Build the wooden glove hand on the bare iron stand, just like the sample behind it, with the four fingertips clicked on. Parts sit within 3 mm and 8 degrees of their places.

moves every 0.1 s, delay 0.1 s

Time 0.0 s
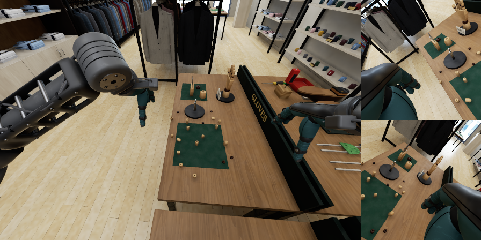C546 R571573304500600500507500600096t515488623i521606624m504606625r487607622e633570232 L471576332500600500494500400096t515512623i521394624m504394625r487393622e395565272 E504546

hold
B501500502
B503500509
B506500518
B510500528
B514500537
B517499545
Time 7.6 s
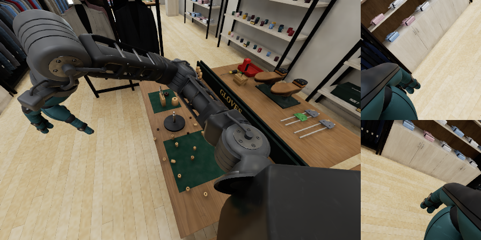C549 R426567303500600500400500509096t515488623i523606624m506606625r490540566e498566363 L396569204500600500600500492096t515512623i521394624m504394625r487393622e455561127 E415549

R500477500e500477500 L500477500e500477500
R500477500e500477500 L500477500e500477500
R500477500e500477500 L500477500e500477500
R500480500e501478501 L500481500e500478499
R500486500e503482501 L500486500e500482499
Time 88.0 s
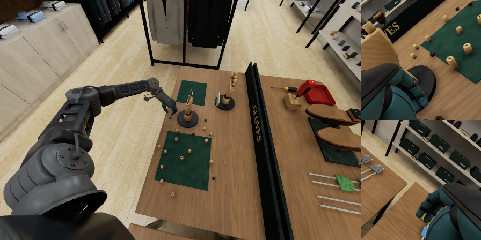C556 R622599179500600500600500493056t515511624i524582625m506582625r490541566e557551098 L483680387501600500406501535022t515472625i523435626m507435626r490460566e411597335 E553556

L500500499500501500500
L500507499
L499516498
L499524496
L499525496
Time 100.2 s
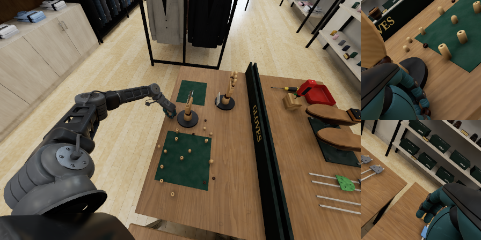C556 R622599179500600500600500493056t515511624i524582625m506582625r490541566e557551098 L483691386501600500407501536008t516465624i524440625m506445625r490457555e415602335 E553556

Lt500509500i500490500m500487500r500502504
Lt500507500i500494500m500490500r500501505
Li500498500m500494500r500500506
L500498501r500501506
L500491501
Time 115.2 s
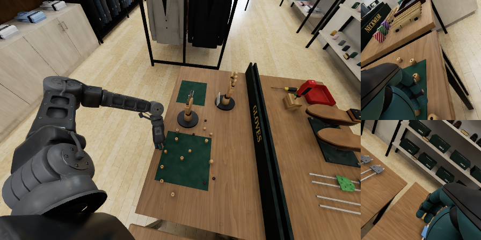C556 R622599179500600500600500493056t515511624i524582625m506582625r490541566e557551098 L469683331500600500484500599028t515474624i524432625m506431626r490460566e400585334 E553556

L500520499
L500513499m500505500
L500506500t500497500i500504500m500504500
Lt500497500i500504500m500504500
Li500504500m500505500
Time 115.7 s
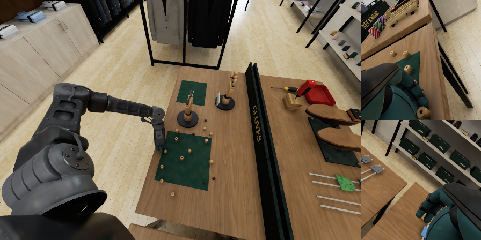C556 R622599179500600500600500493056t515511624i524582625m506582625r490541566e557551098 L470692331500600500484500599018t515470624i524437625m506438625r490460566e402591334 E553556

L500500500t500497500i500504500m500505500
Lt500501500i500504500m500505500
Li500503500m500499500
Lt501493498i499502499m500502498r500500499
Lt501485496i499503498m499505497r500500497
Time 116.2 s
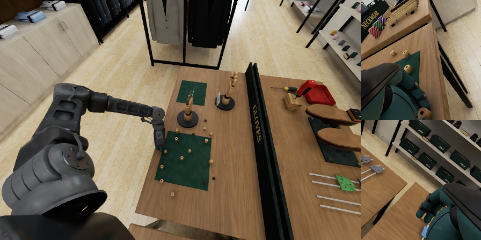C556 R622599179500600500600500493056t515511624i524582625m506582625r490541566e557551098 L470692331500600500484500599013t515470624i524442625m506443626r490460566e402591334 E553556

Lt502484495i499505498m499507497
Lt501489497i499505498m500505498r500500497
L500498500i498508498r500500497
L501489501500499500500i498510497m501500500
L502478503500496500500t501491498r500500497
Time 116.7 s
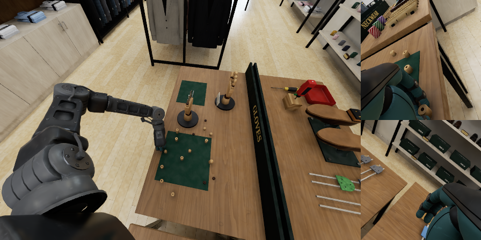C556 R622599179500600500600500493056t515511624i524582625m506582625r490541566e557551098 L470691331500600500484500599007t515465623i524439626m506447623r490460562e402591334 E553556

L506465508500492500500i498510496m500501500
L511456514499488500500i498510497m500500501r500499497
L518451520499484499500r500499497
L522451524499482499500t503489497m500501500
L523454526499481499500t503488496i498510496m499502499r500499498
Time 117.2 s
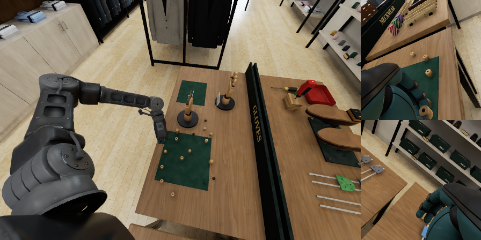C556 R622599179500600500600500493056t515511624i524582625m506582625r490541566e557551098 L474674336500600500468500595007t514465624i524440626m507446624r490459558e399580334 E553556

L524457527499480499500t503486496i498511496m499503499
L524459527499479500500t503486495i498512495r500498499
L525461528499479500500t503485495i498513495m500503499
L525463528500480499500t504485495i498514495m500502499
L526463529500480499500
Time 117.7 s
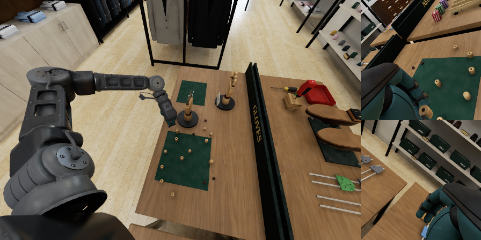C556 R622599179500600500600500493056t515511624i524582625m506582625r490541566e557551098 L486652349501600499437501578005t514464623i524440626m506449624r490457555e399575334 E553556

L527462530500480499500
L529462531499480499500
L530463532499481499500m501500500
L530465533500482500500e522514509
L528472531500485500500
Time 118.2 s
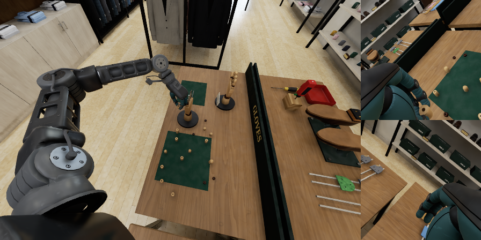C556 R622599179500600500600500493056t515511624i524582625m506582625r490541566e557551098 L501633365503600499414503551005t514464624i525440626m506449623r490456555e404580337 E553556

L524481526500489500500
L515495516500494500500
L507505507
L501511502501499500500t505486495i496515494m499501500
L500510501
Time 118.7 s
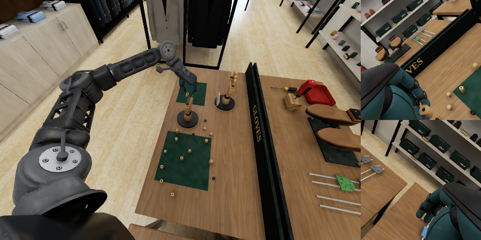C556 R622599179500600500600500493056t515511624i524582625m506582625r490541566e557551098 L511625376503600499407503536005t514464624i525440626m507448624r490456555e414585340 E553556

L500506500
hold
hold
hold
L500501501499504500500
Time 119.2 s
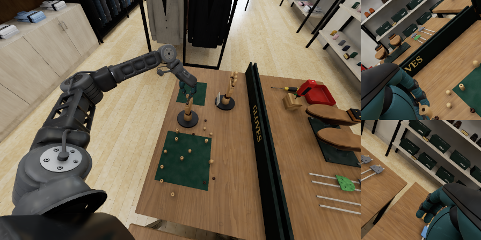C556 R622599179500600500600500493056t515511624i524582625m506582625r490541566e557551098 L511628376503600500407503536005t514464624i524440626m506449624r490456555e414586340 E553556

L500503501498508500500
L501504501497512500500
L502505501497513501500
L502506501498511501500i497516494m500499500
L501509501499507501500
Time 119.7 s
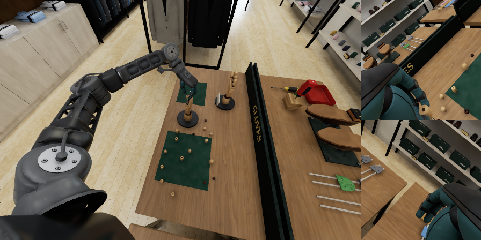C556 R622599179500600500600500493056t515511624i524582625m506582625r490541566e557551098 L511630377502600495414504550005t514464624i524440626m506449624r490456555e420589341 E553556

L499510501
L499511500
L500507500
hold
hold
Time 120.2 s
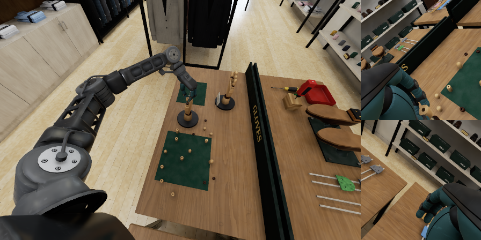C556 R622599179500600500600500493056t515511624i524582625m506582625r490541566e557551098 L511634377501600495416504554006t514464624i524440626m506447624r490456555e423591341 E553556

hold
L499510500499500501500t503493498i498508497
L499518500t500501500i500501500
L500516500499500501500t500502500i500498500m500498500
Lt500504500i500496500m500495500
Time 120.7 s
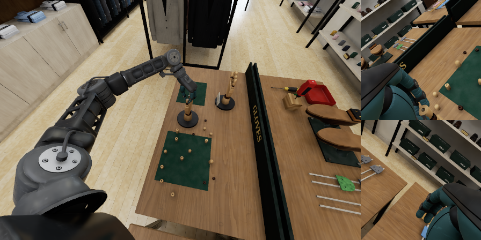C556 R622599179500600500600500493056t515511624i524582625m506582625r490541566e557551098 L511638377500600494416503554008t514466624i524439626m506448624r490456555e423592341 E553556

Lt500509500i500492499m500486500r500501502
Lt501509500m500487501r500503506
Lt501505500i500496499r500503507
Lr500502507
L500493500i500501501m501499501r500500505
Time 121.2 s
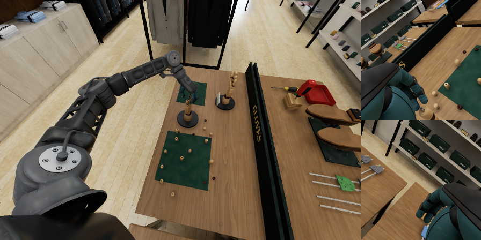C556 R622599179500600500600500493056t515511624i524582625m506582625r490541566e557551098 L511639377500600494416503554028t515475624i524431625m506433625r490460562e424593341 E553556

L499483500t500500501i500501501r500500503
L496476492500499500500
L492477482500498500500
L486494471501497500500
L484516465501496500500
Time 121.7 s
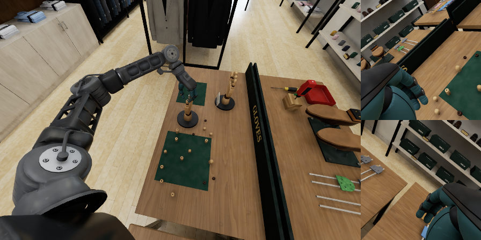C556 R622599179500600501600500493056t515511624i524582625m506582625r490541566e557551098 L509630372500600494415503552027t515475625i524432626m507432626r490460566e419589341 E553556

L484534464501495500500
L485540466501494500500
L486542469501494500500
L487544471501494500500
L488545473502495500500
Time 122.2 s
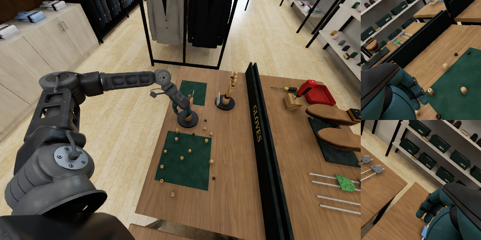C556 R622599179500600501600500493056t515511624i524582625m506582625r490541566e557551098 L501648355500600497410501544027t515475625i524432626m507432626r490460566e402581336 E553556

L489547475502495500500
L491547480501496500500
L493545485501496500500
L496537491501497500500
L498528495501498500500
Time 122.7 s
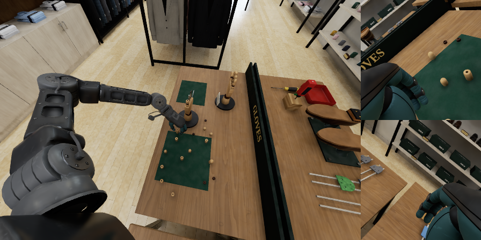C556 R622599179500600500600500493056t515511624i524582625m506582625r490541566e557551098 L496671344500600499407500537027t515475625i524432626m507432626r490460566e399581334 E553556

L500516499
L500507499
hold
hold
L497509498
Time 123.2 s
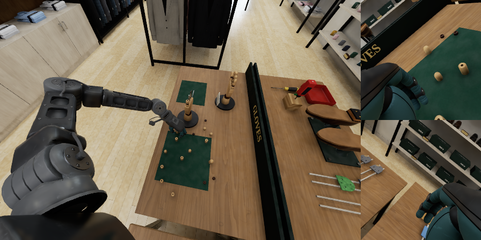C556 R622599179500600500600500493056t515511624i524582625m506582625r490541566e557551098 L496677343500600500407500536027t515475625i524432626m507432626r490460566e400585334 E553556

L495519496e502504500
L495525495
L498522497t500494500i500507500m500506500
L499519498500499500500
L500513499t500494500i500507500m500506500
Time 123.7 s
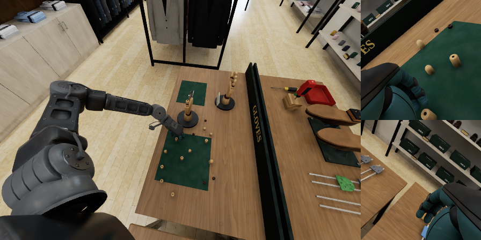C556 R622599179500600500600500493056t515511624i524582625m506582625r490541566e557551098 L494687342500600500407500536022t515472625i524436626m507435626r490460566e401588334 E553556

L500507500t500494500i500507500m500506500
Lt500495500i500507500m500506500
Lt500499499i500507499m500506499
Lt501493497i499504498m499503498
Lt502485495i498505497m499505497r500500497
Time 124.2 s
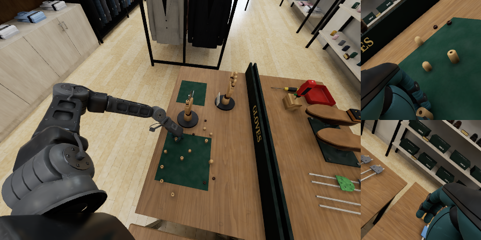C556 R622599179500600500600500493056t515511624i524582625m506582625r490541566e557551098 L494689342500600500406500535011t515469625i525444626m507442626r490460566e402591333 E553556

Lt502479493i498506497m499506496
Lt502481494i498508497r500500497
Lt501483494m500508496r500500497
Li498509497
Lr500500497
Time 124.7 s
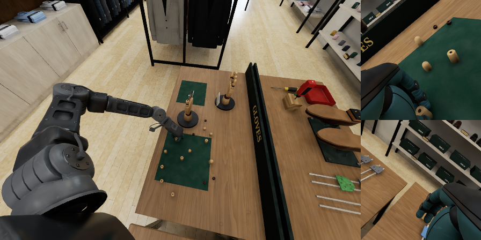C556 R622599179500600500600500493056t515511624i524582625m506582625r490541566e557551098 L494689342500600500406500535008t515465624i524443626m506442625r490460561e402590333 E553556

L500499500
L500490500r500499497
L501479501
L502466506500498499500
L504457510500497499500r500499499
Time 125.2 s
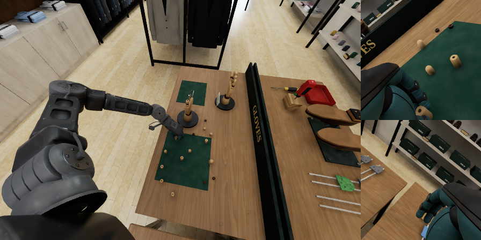C556 R622599179500600500600500493056t515511624i524582625m506582625r490541566e557551098 L494684342500600500406500535008t515465624i524443626m506442625r490459557e401588334 E553556

L506451515500495499500
L508449518500495500500
L510449521500494499500i497510496r500499499
L510450523499494499500
L510451524499494499500
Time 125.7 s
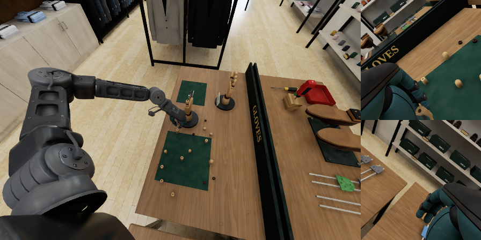C556 R622599179500600500600500493056t515511624i524582625m506582625r490541566e557551098 L498659351502600500404502526008t515465624i524443626m506442625r490457556e398576334 E553556

L511451526499494500500
L512451526500493499500
L513452527500493499500
L513454529500494499500
L514455530500494499500
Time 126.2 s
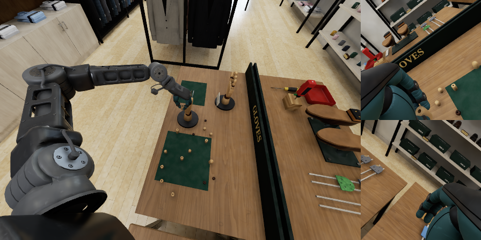C556 R622599179500600500600500493056t515511624i524582625m506582625r490541566e557551098 L504634364503600500401503515008t515465624i523443626m506442625r490457556e398573334 E553556

L514457531500495499500
L514463532500495500500
L513482527500496500500
L510501520500497500500
L505512510
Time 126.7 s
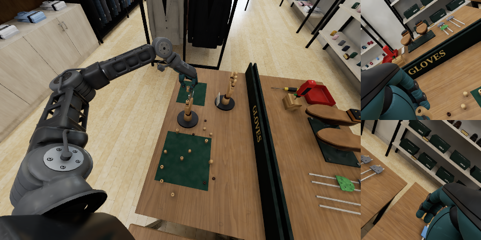C556 R623599179500600500600500493056t515511624i524582625m506582625r490541566e557551098 L511618379504600500400504507008t515465624i523443626m506442625r490457556e409582338 E553556

L501513504
L500512501
L500509500
L500505500
L500502500
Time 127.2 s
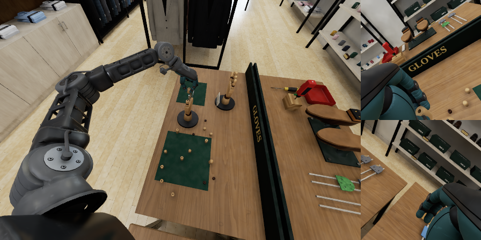C556 R622599179500600500600500493056t515511624i524582625m506582625r490541566e557551098 L512623381504600500400504506008t515465624i523443626m506442625r490457556e411585339 E553556

hold
hold
L501504499500502499500
L502509499499505499500
L501511499e503502501
L501511500499502500500
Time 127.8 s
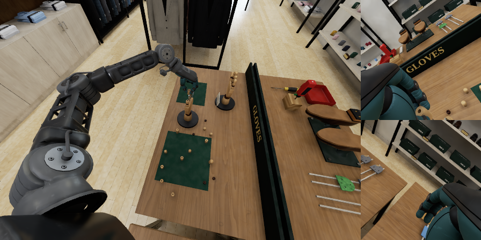C556 R622599179500600500600500493056t515511624i524582625m506582625r490541566e557551098 L513626381505600499401505510008t515465624i523443626m506442625r490457556e411586339 E553556

L500510500500501500500
L500509500
L500505500
hold
hold
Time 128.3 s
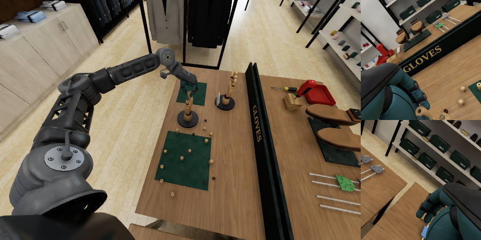C556 R622599179500600500600500493056t515511624i524582625m506582625r490541566e557551098 L512630381505600499401505511008t515465624i523443626m506442625r490457556e412586339 E553556

L500513500
L500526500499500499500t501488496i499507497m500506497
L500530500t500496499i500502499m500502499
L500522500t500501500i500499500m500499500
L501512500t500503500i499497500m500497500
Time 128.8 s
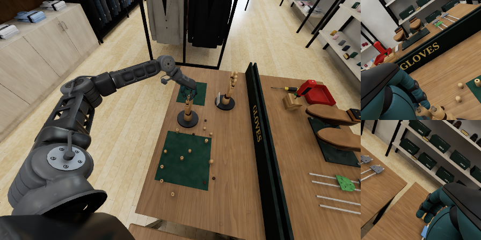C556 R622599179500600500600500493056t515511624i524582625m506582625r490541566e557551098 L513639381506600498401506511009t515466624i524442625m506441625r490457556e412589339 E553556

L500505500t500505500i500495500m500495500
Lt500509500i500489500m500491500r500502505
Lt500507500m500493500
Lt501503500i500495500m500496500r500502509
Lr500501508
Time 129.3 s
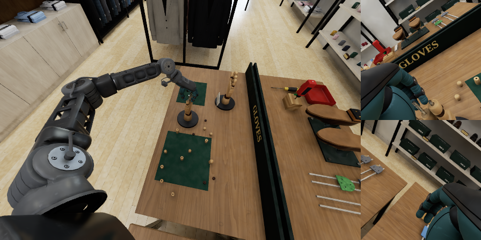C556 R622599179500600500600500493056t515511624i524582625m506582625r490541566e557551098 L513641381506600498401506511029t514475624i524431626m506432625r490459560e412590338 E553556

Li500501500r500500505
L500491500i500501500r500500501
L500480500t500498500i500503500m500502500
L502470493t500497500
L504467481500501500500t500491498i499505499m500504499r500500498
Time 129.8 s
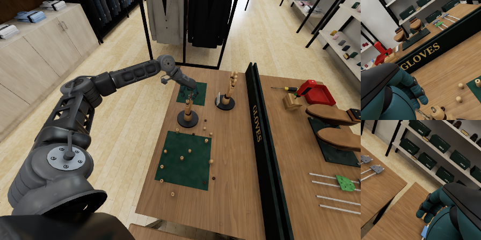C556 R622599179500600500600500493056t515511624i524582625m506582625r490541566e557551098 L513636381506600498401506511026t515474624i524433626m506433625r490460566e412589339 E553556

L507477466500502501500t500499500i500501500m500501500r499500500
L509496453500503501500t500495499i500504499m500503499r500500499
L511512446500503501500t500503501i500499500m500500501r500500501
L511519445500503500500i500499500
L511522446500504500500
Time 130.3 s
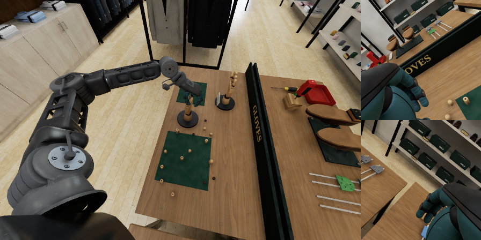C556 R622599179500600500600500493056t515511624i524582625m506582625r490541566e557551098 L517631360504600498401504515019t515469624i524436625m506436625r490460565e408584338 E553556

L511523447500504500500
L511525448500504501500e504509500
L511526448500504501500e508511501
L511526449500504501500e510517500
L511527450500504500500e512521499
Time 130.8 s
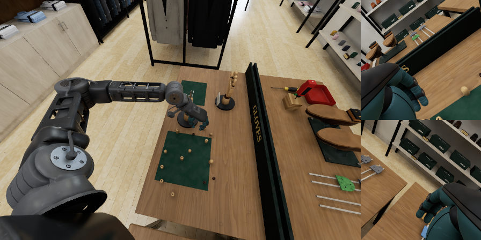C556 R622599179500600500600500493056t515511624i524582625m506582625r490541566e557551098 L522644333503600499402503522021t515471624i524435625m506435626r490460566e408587337 E553556

L511529450500504500500
L511529450501505500500
L511529450501505501500
L510530450500504501500
L510531451500503501500
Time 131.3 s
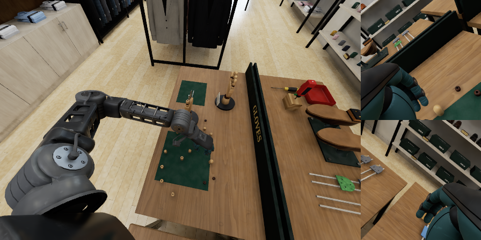C556 R622599179500600500600500493056t515511624i524582625m506582625r490541566e557551098 L528658307502600499404502529021t515471624i524435625m506435626r490460566e416600336 E553556

L510532452500503501500
L510532455501503500500
L509532458500503500500
L506528468500502500500
L504524479
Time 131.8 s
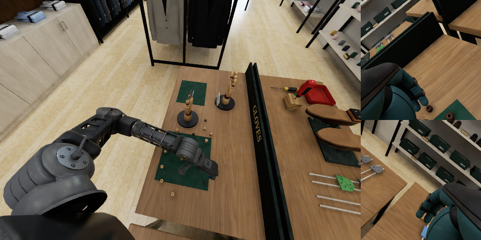C556 R622599179500600500600500493056t515511624i524582625m506582625r490541566e557551098 L532675284501600499406501534021t515471624i524435625m506435626r490460566e426618329 E553556

L502515490501501500500
hold
hold
hold
hold
